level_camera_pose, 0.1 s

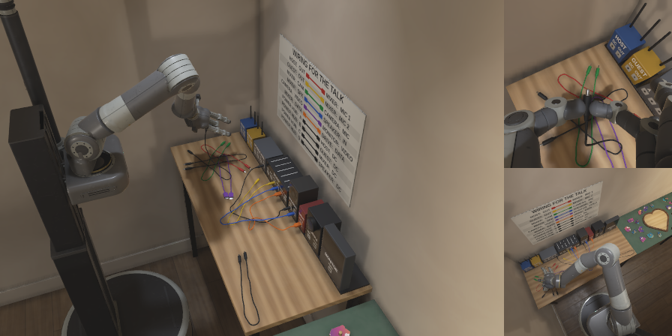R -215 1184 1718, 23 78 58, 97 -12 -23, 4, tips 0 -15 158, 30 95 176, 0 12 160, -30 105 172. Base. Camera 1382, -1 64 77, 100 1 0
R446796679523578558597488477004t500500500i500500500m500500500r500500500 B500500500

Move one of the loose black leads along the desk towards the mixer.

R452787673523571566597491476000t500517488m500475483r500503498
